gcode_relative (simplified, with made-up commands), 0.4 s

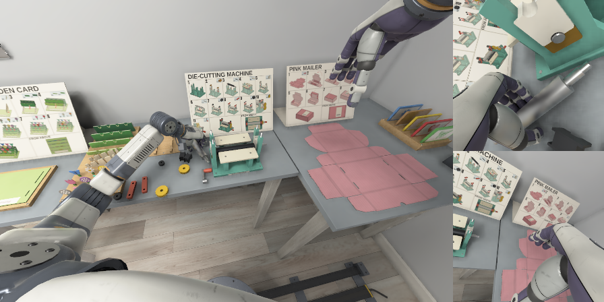R 481 -137 405, 0 0 -100, 100 0 0, 96, tips 15 -12 123, 21 106 124, 4 106 125, -13 107 122, -28 104 102. L 604 276 17, 14 15 -98, -73 69 0, 39, tips 15 -20 125, 21 -74 126, 4 -74 125, -13 -74 122, -28 -76 109. Base. Camera 128 18 541, 67 16 -72, 23 -97 0

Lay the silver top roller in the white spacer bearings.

T2 G91 G1 X0.0 Y0.0 Z0.0 A0.0 B0.0 C0.0 S28.2
T2 M100 (thumb) 0.0 -6.7 0.1
T2 M100 (index) 0.0 5.8 0.0
T2 M100 (middle) 0.0 4.7 0.1
T2 M100 (ring) 0.0 6.1 0.0
T2 M100 (little) 0.0 3.8 0.0
